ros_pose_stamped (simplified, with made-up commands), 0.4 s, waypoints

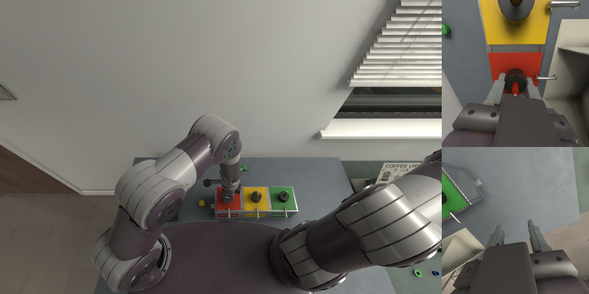R 179 -437 984, 1 -1 -100, -28 -96 1, 52. L 320 -31 922, -1 1 -100, -98 19 1, 43. Base. Head 0 55. Camera 15 1 1734, 57 0 -82, 0 -100 0
right_pose: {position: {x: 0.1787, y: -0.4373, z: 0.9842}, orientation: {x: 0.990, y: -0.140, z: 0.003, w: 0.003}}
right_gripper: {position: 0.0521}
left_pose: {position: {x: 0.3199, y: -0.0308, z: 0.9224}, orientation: {x: -0.638, y: 0.770, z: 0.008, w: 0.001}}
left_gripper: {position: 0.0426}
base: {forward: 0.0000, left: 0.0000, turn_left: 0.000}
head: {pan: 0.001, tilt: 0.959}

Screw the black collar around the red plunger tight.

right_pose: {position: {x: 0.1784, y: -0.4387, z: 0.9836}, orientation: {x: 0.990, y: -0.140, z: 0.004, w: 0.002}}
left_pose: {position: {x: 0.3192, y: -0.0351, z: 0.9216}, orientation: {x: -0.259, y: 0.966, z: 0.001, w: -0.003}}
left_gripper: {position: 0.0385}
base: {forward: -0.0002, left: -0.0001, turn_left: 0.000}
head: {pan: 0.004, tilt: 0.960}
